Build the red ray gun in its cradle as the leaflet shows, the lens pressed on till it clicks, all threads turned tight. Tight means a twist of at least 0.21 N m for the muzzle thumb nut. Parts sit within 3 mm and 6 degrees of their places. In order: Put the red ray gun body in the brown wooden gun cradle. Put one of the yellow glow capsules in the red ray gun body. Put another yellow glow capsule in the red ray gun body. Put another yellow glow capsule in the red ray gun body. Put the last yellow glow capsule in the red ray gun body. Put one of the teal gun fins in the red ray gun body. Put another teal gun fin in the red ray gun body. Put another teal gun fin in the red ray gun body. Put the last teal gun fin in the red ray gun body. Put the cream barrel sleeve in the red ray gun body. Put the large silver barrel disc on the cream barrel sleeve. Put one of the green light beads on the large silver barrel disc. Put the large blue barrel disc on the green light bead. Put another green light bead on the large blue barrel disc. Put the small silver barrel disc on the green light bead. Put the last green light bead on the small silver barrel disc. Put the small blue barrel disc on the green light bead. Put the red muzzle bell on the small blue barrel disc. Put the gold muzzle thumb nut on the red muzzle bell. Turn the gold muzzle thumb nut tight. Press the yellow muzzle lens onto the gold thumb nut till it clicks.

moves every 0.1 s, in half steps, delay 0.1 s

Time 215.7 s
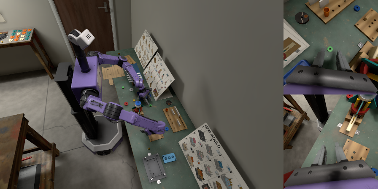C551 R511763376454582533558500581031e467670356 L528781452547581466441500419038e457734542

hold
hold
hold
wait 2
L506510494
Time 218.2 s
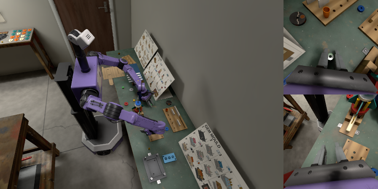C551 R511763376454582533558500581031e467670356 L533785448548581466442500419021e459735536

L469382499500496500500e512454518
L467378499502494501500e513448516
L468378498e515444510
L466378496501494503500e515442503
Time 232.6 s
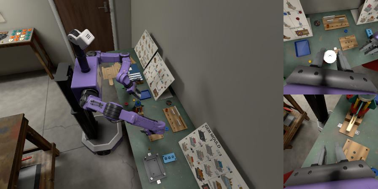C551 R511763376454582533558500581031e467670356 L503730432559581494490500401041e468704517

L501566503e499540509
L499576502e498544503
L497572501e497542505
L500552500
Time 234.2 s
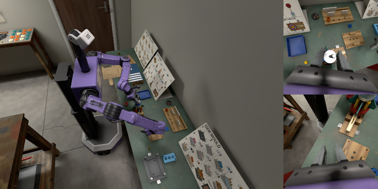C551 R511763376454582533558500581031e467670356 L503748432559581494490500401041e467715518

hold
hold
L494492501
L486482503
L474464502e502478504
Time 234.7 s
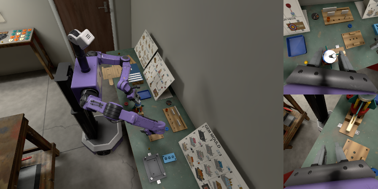C551 R511763376454582533558500581031e467670356 L503748432559581494490500401051e467714518

L463454504500498500487e503470499
L450460517500488500500e503458499
Re498502499 L437476532500476500500e502444504
L422502551500460500500e498424506
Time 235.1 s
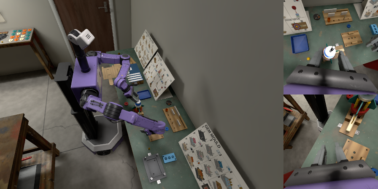C551 R511763376454582533558500581031e467670356 L497741433559581495492500400051e468709519

L415522568502446501500e494410501
L420540583502438501500e490410500
L430548593502436501500e486418503
L446558598501436503500e486436510
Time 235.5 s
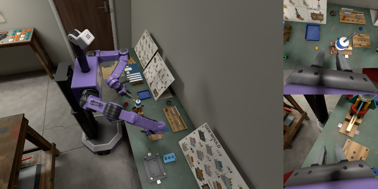C551 R511763376454582533558500581031e467670356 L482744444558580512522499402038e467695520

L457564603501436503500e487452513
L462568607501436503500e490472518
L463570608501436503500e492480523
L464570606501436503500e493490524
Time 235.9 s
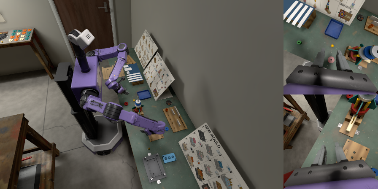C551 R511763376454582533558500581031e467670356 L473756465547581536562499421038e464685524

L463570605502436501500e495500528
L461568604502436501500e497510537
L462568602502436501500e497516544
L463568601501436503500e495520547
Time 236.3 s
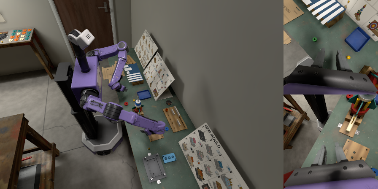C551 R511763376454582533558500581031e467670356 L467768482531581550585499448038e464685528

L463566594501440503500e493524553
L471550575500454500500e492522548
L479534553500468500500e492518533
L488518528500482500500e495510518
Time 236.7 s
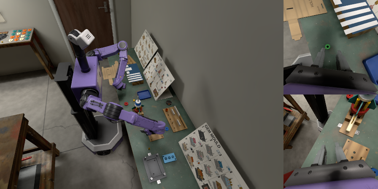C551 R511763376454582533558500581031e467670356 L461780500510581558598500483038e463689538

hold
hold
hold
hold
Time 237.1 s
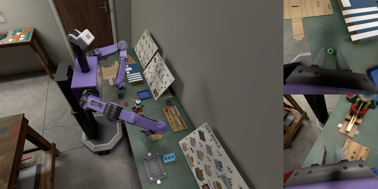C551 R511763376454582533558500581031e467670356 L459782503505581558600500491038e462690540

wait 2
L500510507
L502520516
L502530523
L502530523
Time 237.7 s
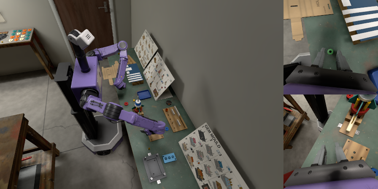C551 R511763376454582533558500581031e467670356 L459783504506581559600500490038e462691541

L500526517
L501516513e498516511
L500508507e498512511
hold
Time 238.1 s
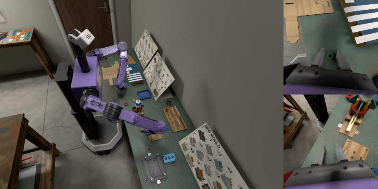C551 R511763376454582533558500581031e467670356 L460788508505581558600500491038e462695544

hold
hold
L500500500500500500462
hold
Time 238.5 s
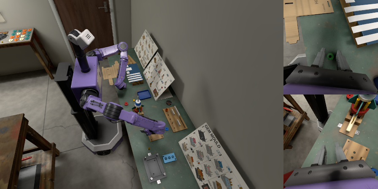C551 R511763376454582533558500581031e467670356 L460789508506581558600500490038e462696544

hold
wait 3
L501480498500502500500
L504458493500506500500
L515430478500520500500e492450494
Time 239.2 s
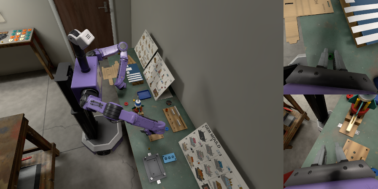C551 R511763376454582533558500581031e467670356 L460788508506581558600500490020e461695544

L525412464500534500500e490444491
L534400450502546501500e490444483
L539398442503550499500e490448483
L543406433501552498500
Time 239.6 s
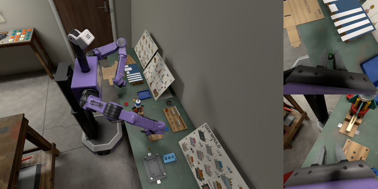C551 R511763376454582533558500581031e467670356 L464773502516581556596500472020e459685543

L546414425500552500500
L552422417500552500500e503482473
L553426410500552500500e508494474
L554428409501552498500e511504473
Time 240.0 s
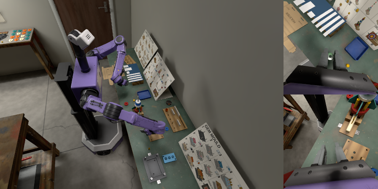C551 R511763376454582533558500581031e467670356 L473754487536581547579500439020e459678538

L555428407500552500500e512512475
L554430406498552499500e516522477
L554430406498552499500e517526475
L553430408498552499500e518532473
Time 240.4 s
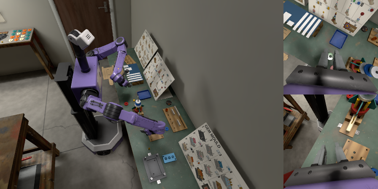C551 R511763376454582533558500581031e467670356 L482743471547581535558501419020e461680534

L554430406498552499500e518536469
L554430406498552499500e521546466
L552436405499552497500e521550459
L549456410499548497500e520560456
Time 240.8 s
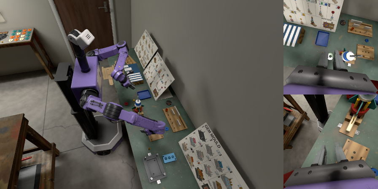C551 R511763376454583533558500581031e467670356 L492730454555581517529501404020e464686528

L545480415499544497500
L539500428498538499500
L530508441498530499500
L521510459498520499500e505542479
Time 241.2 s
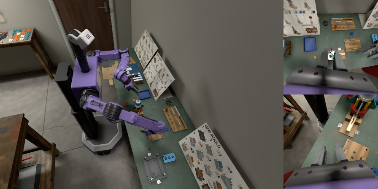C551 R511763376454583533558500581031e467670356 L500724438558581501501501400020e467696520

L513508473498514499500e503534485
L507506486
hold
hold
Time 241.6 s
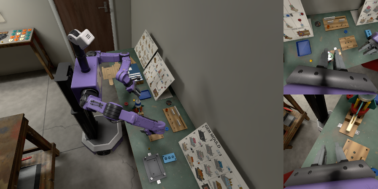C551 R511763376454582533558500581031e467670356 L503725432558581495490500400020e468702516

hold
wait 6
L500502500
L500504500
L500508500
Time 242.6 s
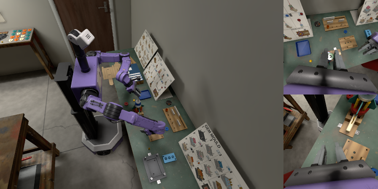C551 R511763376454582533558500581031e467670356 L503726432558581494490500400020e468702516

L500510500
L500512500
L499510502
L499506502
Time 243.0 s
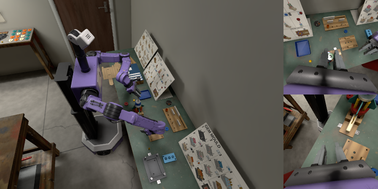C551 R511763376454582533558500581031e467670356 L503728432558581494490500400020e468703516

hold
L500502500
hold
hold
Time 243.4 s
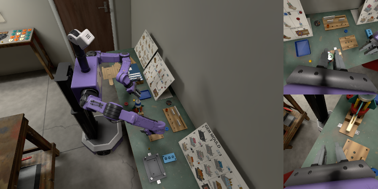C551 R511763376454582533558500581031e467670356 L503728432558581494490500400020e468703516

hold
L500508500
L499520502
L499544502e499530504
L500560500e499538504
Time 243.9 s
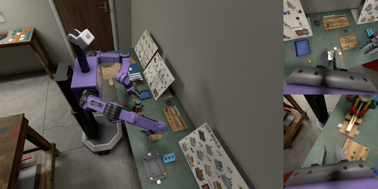C551 R511763376454582533558500581031e467670356 L503730432558581495490500400020e468704517

L500570500e498544506
L500562500e497538508
L497548501
L500530500
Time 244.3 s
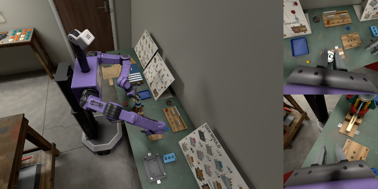C551 R511763376454582533558500581031e467670356 L503742432558581495490500400020e468711517

L500514500
hold
hold
hold
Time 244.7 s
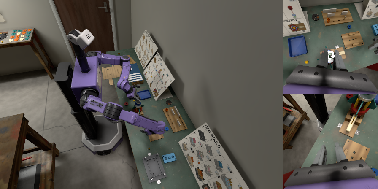C551 R511763376454582533558500581031e467670356 L503746432558581494490500400020e467713518

L500500500500500500510
hold
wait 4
R514504505500512500519 L492490502
R534510511500528500500 L486480503
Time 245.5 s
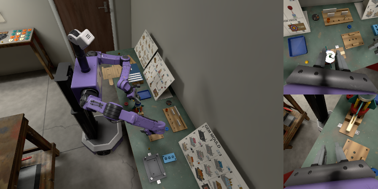C551 R511763376454582533558500581031e467670356 L503746432558581494490500400030e467713518

R563520521500552500500 L474464502e502480501
R587528528502572501500 L464454507
R604534532502588501500 L445462524500494500500
R611536532503594499500 L435480550500484500500
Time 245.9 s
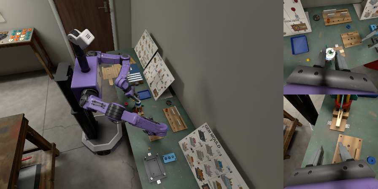C551 R521766379465582545579500562050e470674357 L499740432558581494490500400030e468710518

R616536532501596498500 L447496585500464500500e495442547
R618534529501596498500 L470502615502444501500e489430555
R619534527501596498500 L491506631501430503500e481416557
R617538523501596498500 L495506636501426503500e474412557
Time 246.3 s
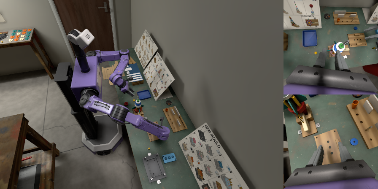C551 R542773385495582558600501507050e475681360 L490738446559581505509499400030e467700526

R599542521501590496500 L493506635501424503500e469418556
R577542518501582496500 L490506636501424503500e464428553
R543530512499554497500 L490506636501424503500e460434555
R518514505499526497500 L489506635501424503500e457444553
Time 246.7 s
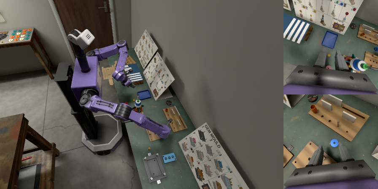C551 R562782389530581550585501447050e480685366 L489739473548581533558499419030e460682540

L489506635501424503500e456454555
L486506631502424501500e455462556
L486506631502424501500e454468554
L486506628500424500500e453474552
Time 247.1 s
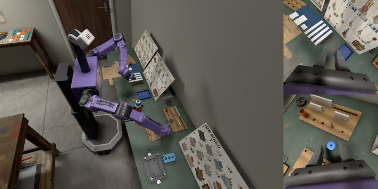C551 R563783389534581548582500442050e480684366 L487740495530582549586499449030e454677548

L486506628499424502500e450480553
L487506626499424502500e450488553
L485506625499424502500e451494551
L487506624500424500500e451498547
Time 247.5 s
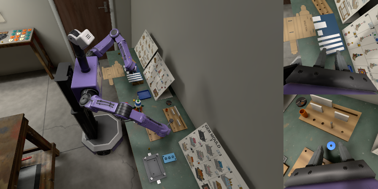C551 R563783389534581548582500442050e479684366 L485741518503582557600500494030e445673558

L486506621500426500500e454500544
L488506615502430501500e458504537
L491504593502444501500
L492504565502460501500
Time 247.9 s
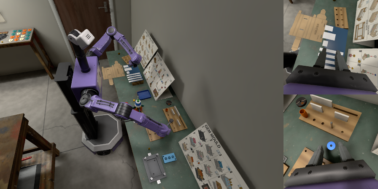C551 R563783389534581548582500442050e479684366 L482742540477583551592500540030e436673567

L496502534500478500500
L498500513
hold
hold
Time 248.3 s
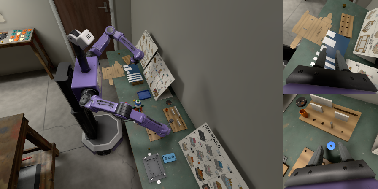C551 R563783389534581548582500442050e479684366 L482743549468583546583500556030e433674570

R506510506
R510520514
R512530518
R512530518500502500500
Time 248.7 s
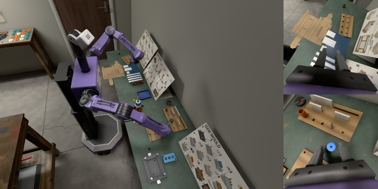C551 R564785391534581548582500442050e480686367 L481743549468583547583500556030e433674570

R510524514
R507516512
R504508505
hold
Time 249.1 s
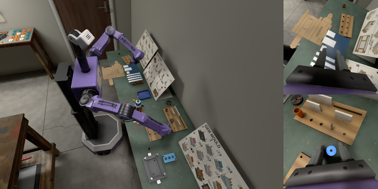C551 R566789393534581548581500442050e482690369 L482743549468583547583500556030e433674569

hold
hold
R500500500500500500460
R500500500500500500460
R500500500500500500460
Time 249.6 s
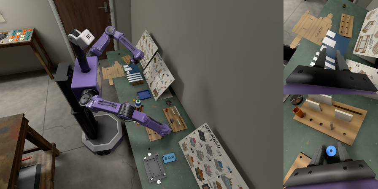C551 R566790393534581548581500441033e483691369 L482743549468583547583500556030e433674570

R500498500500500500490
R500498500500500500490
R498498499500500500490
hold
R500500500
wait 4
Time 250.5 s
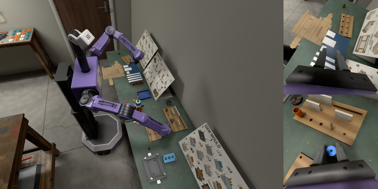C551 R566790393534581548581500441033e483691369 L482743549468583547583500556030e433674570

R497478501500496500500
R492454504500488500500
R474422516500462500500
R454402529500434500500
R438392538500414500500
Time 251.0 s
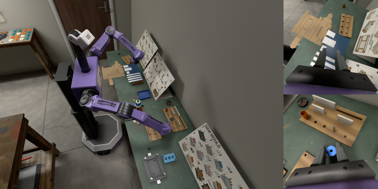C551 R564782394530581550586500449033e481686369 L482743549468583547583500556030e433674569

R430394542501406503500
R421402546501404503500
R413408547501404503500
R405414552501402503500
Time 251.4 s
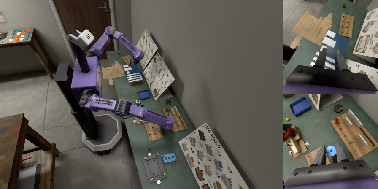C551 R552763402499581559600499503033e479679369 L482743549468583547583500556030e433674569

R402418552499402502500
R400420551499402502500
R402420549499402502500
R404420549501402503500
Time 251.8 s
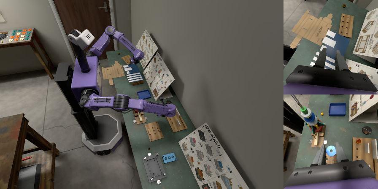C551 R535748411466581547580499560033e477671373 L482743549468583547583500556030e433674569

R408420547501404503500
R409420545501404503500
R409424545499404502500e478456540
R415442544499408502500e479462539
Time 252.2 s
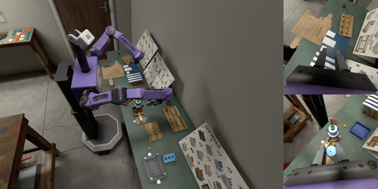C551 R518733420445581519531499595033e473663381 L482743549468583547583500556030e433674569

R422466541499416502500e483470537
R432490536499430502500e488480533
R447502529499444502500e492488523
R462508520499462502500
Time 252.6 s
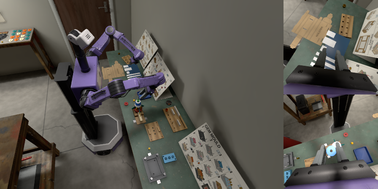C551 R503725428443581487478500597033e469656387 L481743549468583547583500556030e433673569

R476506515502476501500
R487504508502488501500
hold
hold
